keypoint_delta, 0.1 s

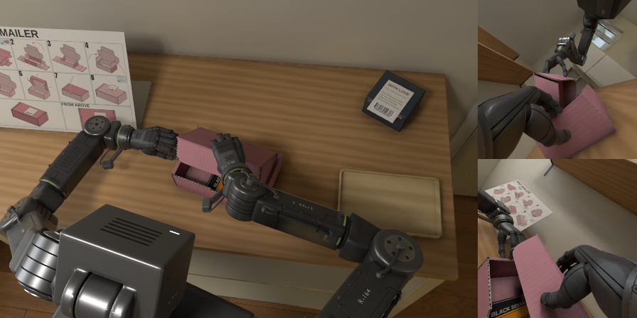R -103 967 499, -13 91 40, -27 -42 86, 46, tips 14 10 105, 18 69 105, 3 69 105, -10 66 102, -23 67 92. L -238 1073 566, 74 65 -15, -64 76 13, 31, tips 13 -18 105, 18 -61 105, 3 -61 105, -11 -61 102, -23 -63 92. Base. Camera 1140, -6 89 45, 100 6 0

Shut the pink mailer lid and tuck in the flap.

R506538473473479549477482505t499512498i500491499m500494499r500495500l500495500 L502506500506490497488514501t500500500i501505499m501513496r500500500l500500500 B500500500
